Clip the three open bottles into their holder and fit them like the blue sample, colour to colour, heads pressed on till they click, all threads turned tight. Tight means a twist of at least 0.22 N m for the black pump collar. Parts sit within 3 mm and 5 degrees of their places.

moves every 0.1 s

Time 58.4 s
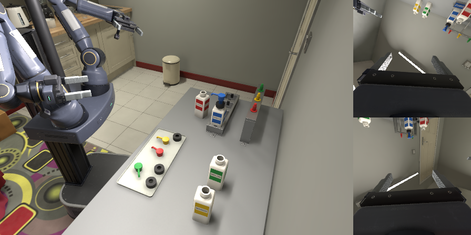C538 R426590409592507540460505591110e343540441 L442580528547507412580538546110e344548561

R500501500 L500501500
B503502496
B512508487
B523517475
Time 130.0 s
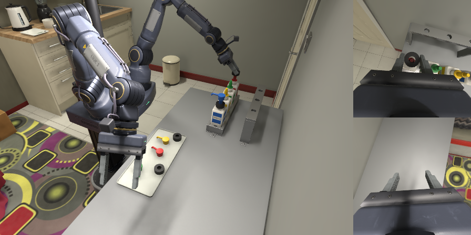C538 R464617329491578439401500514072e421544421 L582630516562576482472499404041e485544555

L499516500
L499519500
L499520501
L499513501
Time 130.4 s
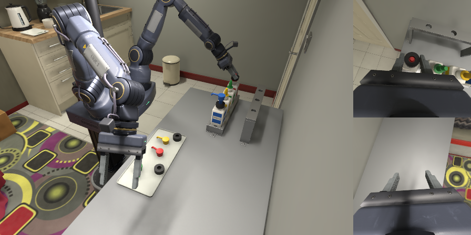C538 R464617329491578439401500514072e421544421 L582638516562576482472499404041e489545552

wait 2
L499503501
L499504501
L499508501
L499512501500501500500
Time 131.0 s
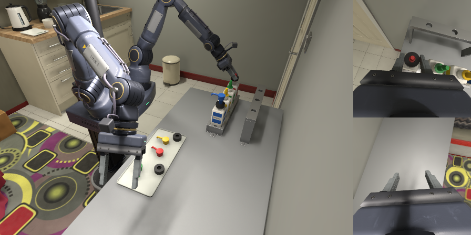C538 R464617329491578439401500514072e421544421 L582638516563575481472499404041e489545551

L499511500500508501500
L499504500500516501500
L499504500501519501500
L499504500501520500500e509517539
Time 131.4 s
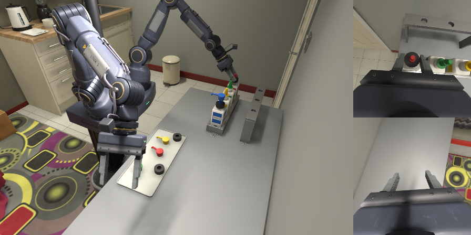C538 R464617329491578439401500514072e421544421 L582640516558576470455499411041e493550563

L498504499500520500500e509519536
L498504499500521500500
L498503499501520500500
L498503500501519500500
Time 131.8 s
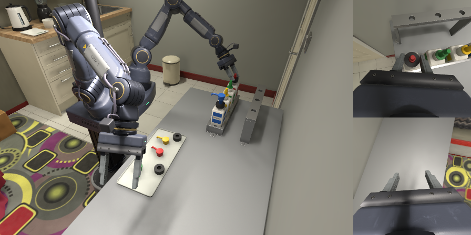C538 R464617329491578439401500514072e421544421 L582640515547576455431499428041e496558578

L499503500500513500500
hold
hold
hold
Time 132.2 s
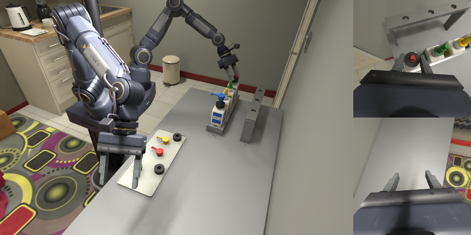C538 R464617329491578439401500514072e421544421 L582640515542576449423499436041e498562582

L499503501501500500513
hold
hold
hold
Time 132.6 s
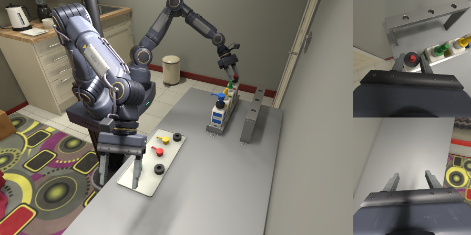C538 R464617329491578439401500514072e421544421 L582640515542576450423500436045e498562582

hold
hold
L498500500503499502500
L498500500509496507500
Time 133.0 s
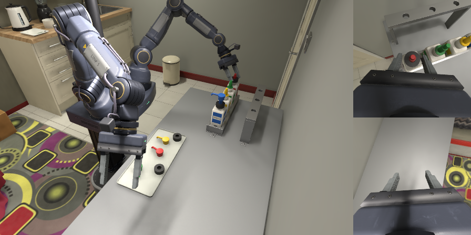C538 R464617329491578439401500514072e421544421 L581641515540579453424500435054e498561581

L499502501514489513500
L499503502517481518500
L498504503517472522500
L498505504516463525500
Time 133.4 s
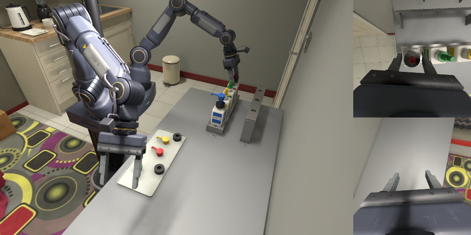C538 R464617329491578439401500514072e421544421 L581643516524596484450498413054e502557564

L497506503512455525500
L497505502506450522500
L497504501502448515500
L498502500500448507500e508508487
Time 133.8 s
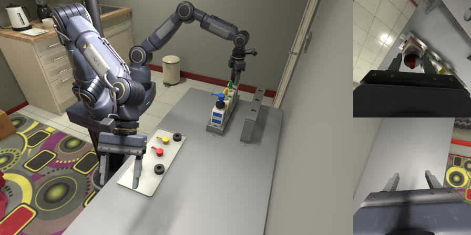C538 R464617329491578439401500514072e421544421 L581644516501600501522500402054e511563549

L498501500499449502500
L499501501499449500500
L499501501500450499500
L499500500500449500500
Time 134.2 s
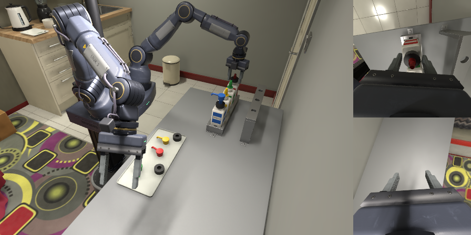C538 R464617329491578439401500514072e421544421 L580644516500600500583500444054e511563545

L499500500500449500500
L500501501500449500500
L499501501500449499500
L499501501500449499500
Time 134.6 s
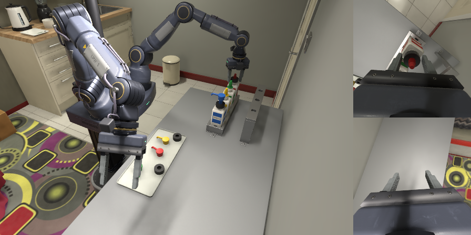C538 R464617329491578439401500514072e421544421 L581644517500600500598499517054e510561541

L499500500500449500500
L499501500499450500500
L499501501500450500500
L499500501500449500500e498500492
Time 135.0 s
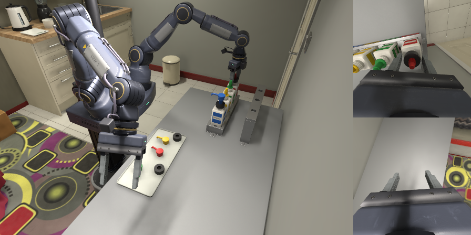C538 R464617329491578439401500514072e421544421 L580644516500600500560500580054e509561536

L499500500500460499460
L499500501500480499460
L499500501500496500460
L500501501
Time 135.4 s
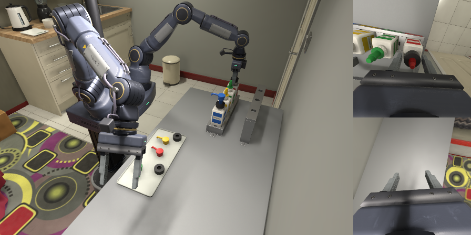C538 R464617329491578439401500514072e421544421 L580644516500600500537500593050e508560535

hold
L499501501500500500460
L499501501500500500490
L499501501500500500490
L499501501500512500490
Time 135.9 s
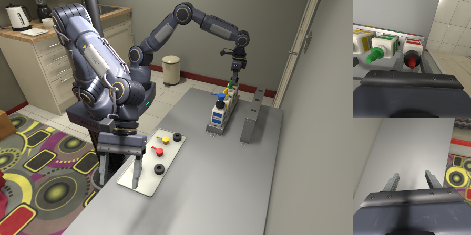C538 R464617329491578439401500514072e421544421 L581644516500600500539500592040e508561535

L499501501500534500500
L499501501500549500500
L499501501500554500500
L499501501500555500500
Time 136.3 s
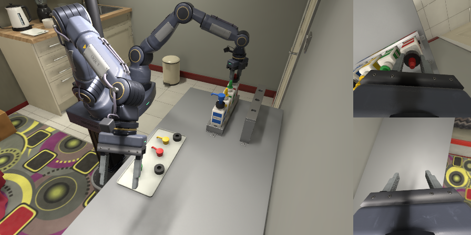C538 R464617329491578439401500514072e421544421 L581644516500600500590500544040e509561538

L499501501500554500500
L499501501500554500500
L499501501500555500500
L499501501500555500500
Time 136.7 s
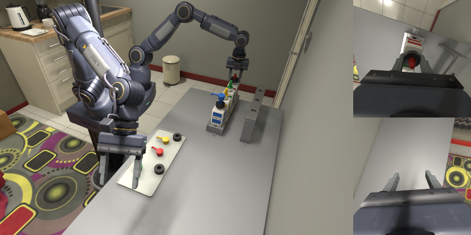C538 R464617329491578439401500514072e421544421 L580644516500600500594500465040e510562543

L499501501500554500500
L500501501500555500500e505505512
L500501501500553500500
L500501501500554500500
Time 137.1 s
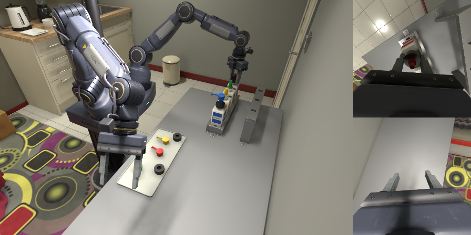C538 R464617329491578439401500514072e421543421 L580644516500600500539500408040e512563547

L500501501500555499500
L500501501500554499500
L500501501501555500500
L500501500500555500500
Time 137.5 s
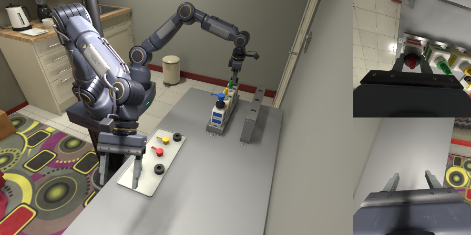C538 R464617329491578439401500514072e421544421 L580645517500600500460500408040e513565551

L500501500500555499500
L500501500500555499500e504507510
L500501500500554500500
L500501500500555500500
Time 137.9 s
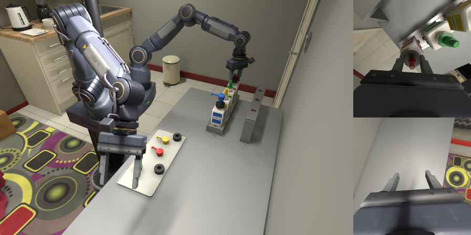C538 R464617329491578439401500514072e421544421 L580645517500600500406500467040e515568555

L499501500500554499500
L499501500500554499500
L499501500500554500500
L499501500500555500500
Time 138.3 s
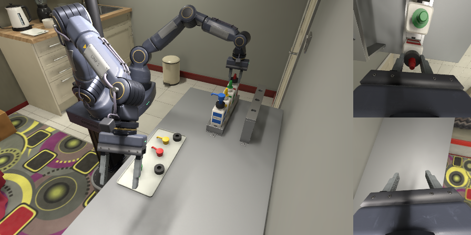C538 R464617329491578439401500514072e421544421 L581645517500600500411500546040e516570558

L499501500500554499500
L499501500500555499500e504509508
L499501500500554500500
L499501500500554500500
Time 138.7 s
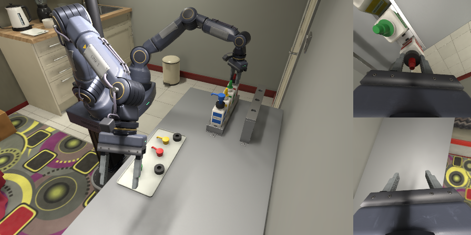C538 R464617329491578439401500514072e421544421 L581645517500600500472500596040e517573561

L499501500500555500500
L499501500500543500500
L499501500500520500500
hold
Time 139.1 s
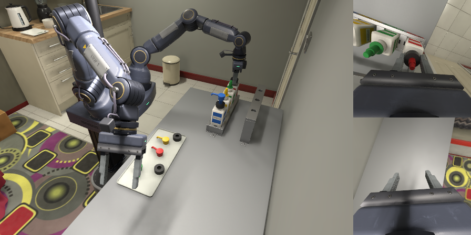C538 R464617329491578439401500514072e421544421 L581645516500600500521500598040e518575563

hold
L499501501500500500514
hold
hold
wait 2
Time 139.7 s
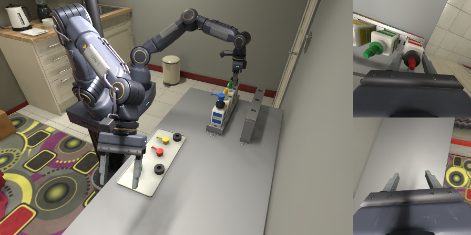C538 R464617329491578439401500514072e421544421 L581645517500600500521500598054e518575563

hold
L499500500500496500500
L499500500500477500500
L499500500500457499500
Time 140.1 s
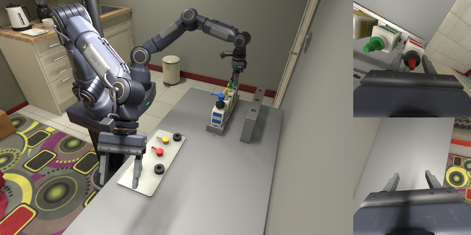C538 R464617329491578439401500514072e421544421 L581645517500600500498500600054e518575562

L499500500500447499500e498494495
L499500500499446500500
L499501501499446500500
L499501501500446500500
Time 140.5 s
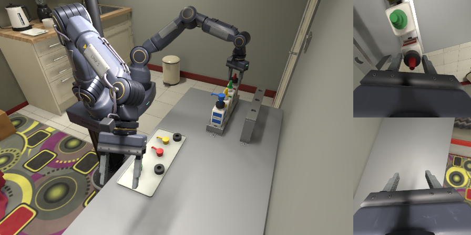C538 R464617329491578439401500514072e421544421 L581645517500600500425500567054e517572560

L499500500500446500500
L499500500500447500500
L499500500500446500500
L499500500500446500500e498496494
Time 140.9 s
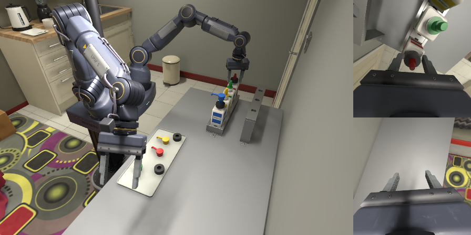C538 R464617329491578439401500514072e421544421 L581645516500600500400500492054e515569556

L499500501500446500500
L499501501500446500500
L499501500500446500500
L499500500499446500500
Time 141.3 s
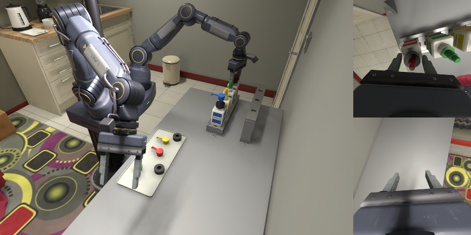C538 R464617329491578439401500514072e421543421 L581645516500600500437500422054e514567553

L499500501499445500500
L499500501500445500500
L499501500500446500500
L499501500500446500500
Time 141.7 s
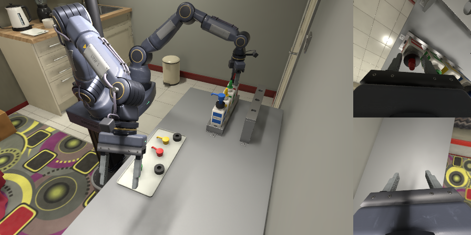C538 R464617329491578439401500514072e421543421 L581645516500600500514500401054e513564549

L498501501500446500500e498498493
L499500501500446500500
L499500501500445500500
L499500500500446499500
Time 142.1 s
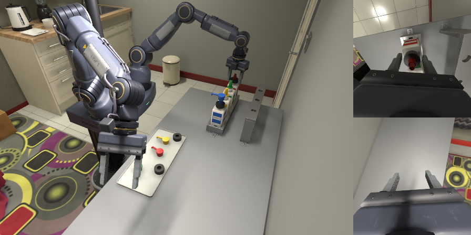C538 R464617329491578439401500514072e421544421 L581645517500600500581500442054e511563545

L499501500500445499500
L499501501499446500500
L499501500499446500500
L499500500500445500500
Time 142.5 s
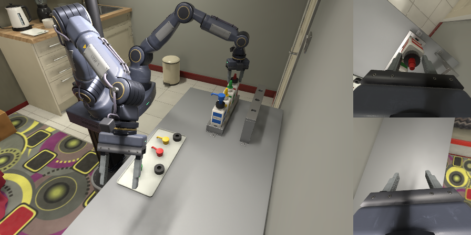C538 R464617329491578439401500514072e421544421 L581645516500600500598500519054e510562541

L499500500500445500500
L499501501500446500500e498499491
L499501501500445500500
L499501501500449500500
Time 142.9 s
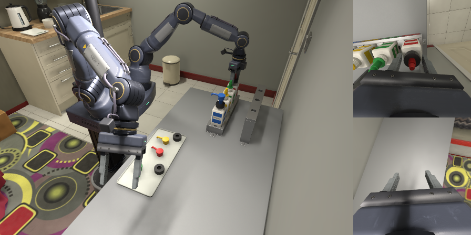C538 R464617329491578439401500514072e421544421 L580645517500600500553500585054e509561536

L499500500500467499500
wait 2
L499501501500500500460
L499501501500500500460
L499501501500500500460
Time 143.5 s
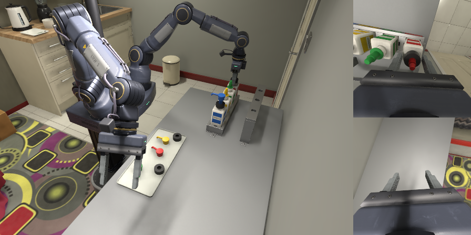C538 R464617329491578439401500514072e421544421 L580645516501600500536500593054e508560534

hold
hold
L499500500500500500460
L499500500500504500500
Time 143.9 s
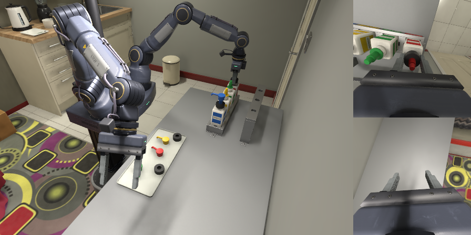C538 R464617329491578439401500514072e421544421 L580645517501600500536500593040e508561534

L499500500500523500500
L499500500500543500500
L499501500500553500500
L499501501500555501500
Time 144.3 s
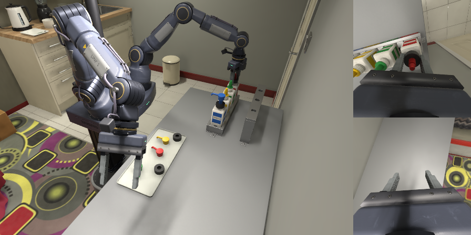C538 R464617329491578439401500514072e421544421 L580645517501600500579499562040e509561537

L499501500500555501500
L499501500500554500500
L499501500500554500500e505505513
L499500500501554501500
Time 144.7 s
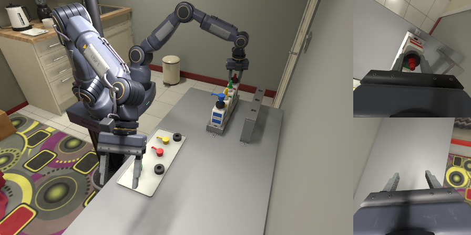C538 R464617329491578439401500514072e421544421 L580645516501600500599499485040e510562543

L499500501501555500500
L499501501501556500500
L499501500501554500500
L499501500501554500500
